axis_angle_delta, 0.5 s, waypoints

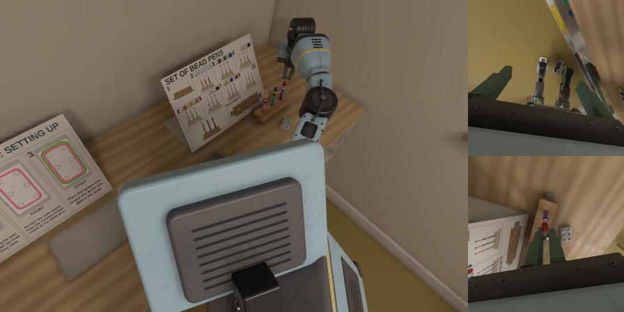R -13 -852 952, 1 0 -100, -97 23 -1, 11. L 339 135 1044, 0 0 -100, 0 -100 0, 110. Base. Camera 217 66 1741, -4 -55 -83, -100 -5 8

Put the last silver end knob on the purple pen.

right position: 0.2 -0.1 -0.5; gripper: 0.0
